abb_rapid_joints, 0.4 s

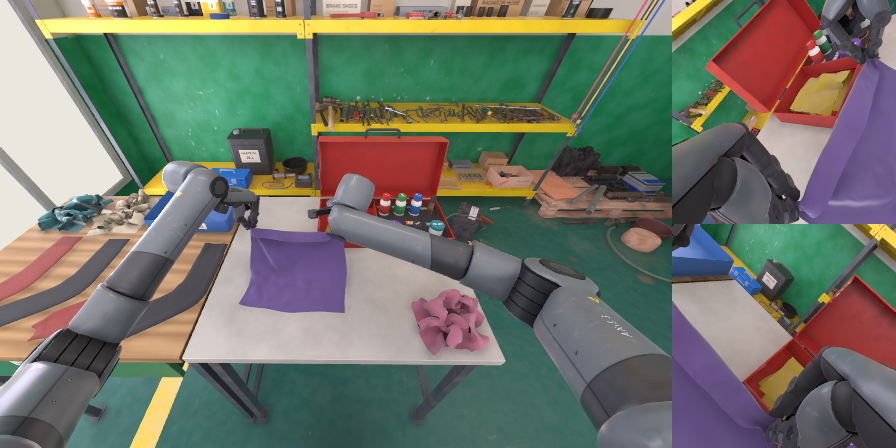R joints 59 33 -62 91 35 -70 59, 656 1 968, 0 0 -100, 98 20 0, 0, tips 17 37 123, 24 51 125, 6 51 124, -14 43 56. L joints 34 38 -16 91 53 -75 -10, 668 243 983, 1 1 -100, -82 57 0, 0, tips 15 -35 123, 24 -48 124, 6 -45 122, -14 -43 56. Torso joints 700. Base. Head 0 42. Camera 134 0 1462, 74 0 -67, 0 -100 0
T_ROB_R: MoveAbsJ [58.5,32.6,-62.3,91.0,35.3,-69.5,58.8], vmax, fine, tool0;
T_ROB_R: g_MoveTo 0.0;
T_ROB_R: Set_thumb [17.5,37.0,123.3];
T_ROB_R: Set_index [23.8,51.4,125.1];
T_ROB_R: Set_middle [5.6,50.6,123.9];
T_ROB_R: Set_ring [-13.6,43.0,56.2];
T_ROB_L: MoveAbsJ [34.3,38.0,-15.8,90.7,52.9,-75.4,-9.7], vmax, fine, tool0;
T_ROB_L: g_MoveTo 0.0;
T_ROB_L: Set_thumb [15.1,-35.0,123.4];
T_ROB_L: Set_index [23.6,-48.5,124.3];
T_ROB_L: Set_middle [5.6,-44.9,122.4];
T_ROB_L: Set_ring [-13.5,-42.6,56.5];
Set_torso [700.4];
Set_base [0.0,0.0,0.0];
Set_head [0.1,42.1];

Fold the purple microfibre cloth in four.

T_ROB_R: MoveAbsJ [58.8,29.3,-63.4,83.4,33.8,-66.1,58.8], vmax, fine, tool0;
T_ROB_R: Set_thumb [22.4,72.5,105.3];
T_ROB_R: Set_index [21.9,31.5,115.9];
T_ROB_R: Set_middle [5.6,34.7,113.9];
T_ROB_R: Set_ring [-13.4,42.5,56.3];
T_ROB_L: MoveAbsJ [36.9,35.7,-17.9,82.9,51.6,-71.1,-11.7], vmax, fine, tool0;
T_ROB_L: Set_thumb [21.3,-70.8,106.0];
T_ROB_L: Set_index [21.5,-28.9,115.0];
T_ROB_L: Set_middle [5.6,-32.3,113.8];
T_ROB_L: Set_ring [-13.4,-42.2,56.8];
Set_base [-0.1,0.0,0.0];
Set_head [0.0,42.0];
